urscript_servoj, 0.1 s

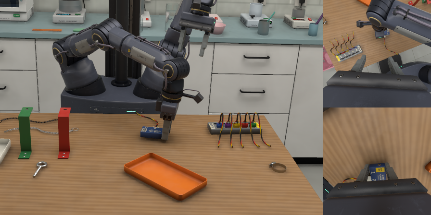R joints -42 79 7 35 -24 85 -32, 505 202 21, -1 -9 -100, 99 -13 0, 46. L joints -2 -12 0 101 -10 75 -19, 367 272 266, 29 -18 -94, -34 -94 7, 65. Torso joints 427. Camera 1960 191 714, -92 -1 -38, -2 100 4
servoj([-0.7258, 1.3816, 0.1241, 0.6114, -0.4225, 1.4880, -0.5641]) # right
rq_move(148) # right
servoj([-0.0422, -0.2113, -0.0068, 1.7613, -0.1780, 1.3059, -0.3335]) # left
rq_move(104) # left
set_torso([0.427])

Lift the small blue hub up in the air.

servoj([-0.7367, 1.3558, 0.1307, 0.5807, -0.4005, 1.5521, -0.5335]) # right
rq_move(171) # right
servoj([-0.0540, -0.2559, -0.0400, 1.8128, -0.1382, 1.2576, -0.4319]) # left
rq_move(120) # left
